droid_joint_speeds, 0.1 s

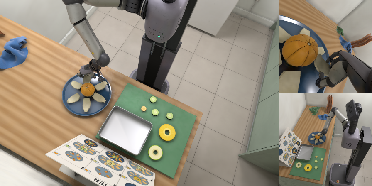R joints 116 47 27 124 -124 -75 151, 407 -258 39, 0 0 -100, 40 -92 0, 22, tips 13 15 90, 14 62 91, 5 37 58, -8 34 51. Torso joints 829. Base. Camera 800 160 1016, -42 -11 -90, -44 89 10

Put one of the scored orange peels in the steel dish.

[0.33, 0.10, 0.22, 0.16, 0.32, -0.25, -0.28, 0.92, 0.000, 0.000, 0.000, 0.000, 0.000, 0.000, 0.000, 0.000, 0.000, 0.000, 0.000, 0.000, -0.004, 0.000, 0.000, 0.00]
